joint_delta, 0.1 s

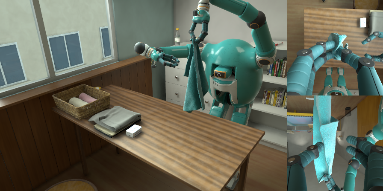R joints 94 62 -45 67 149 -91 -158, 532 -130 1172, -26 89 -36, -96 -28 0, 44, tips 0 -31 146, 12 30 147, -12 30 147. L joints 156 35 -92 49 -65 100 -44, 541 12 1322, 38 0 -93, -3 -100 -1, 0, tips 0 9 145, 12 -8 147, -12 -7 147. Torso joints 435. Base. Camera 1623 623 1557, -67 -62 -40, -66 75 -6

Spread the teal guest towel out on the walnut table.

R542378523327441387448497t500502500i500498500m500498500 L498501500503501499501500t500487494i500511496m500510496 B500500500
